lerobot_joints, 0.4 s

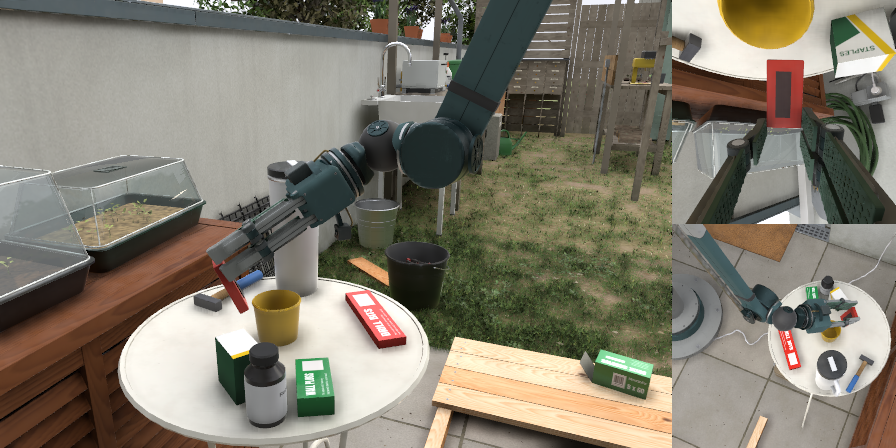R joints 99 55 157 53 56 -63, 70 -986 828, 56 -65 -50, 78 63 6, 47. Torso joints 191. Camera 711 -543 1118, -88 -36 -31, -38 93 0
{"j1.pos": 99.4, "j2.pos": 54.5, "j3.pos": 156.8, "j4.pos": 52.8, "j5.pos": 56.5, "j6.pos": -63.4, "grip.pos": 29, "t1.pos": 190.9}

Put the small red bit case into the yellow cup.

{"j1.pos": 105.5, "j2.pos": 55.8, "j3.pos": 160.5, "j4.pos": 64.7, "j5.pos": 61.7, "j6.pos": -72.4, "grip.pos": 26, "t1.pos": 191.0}
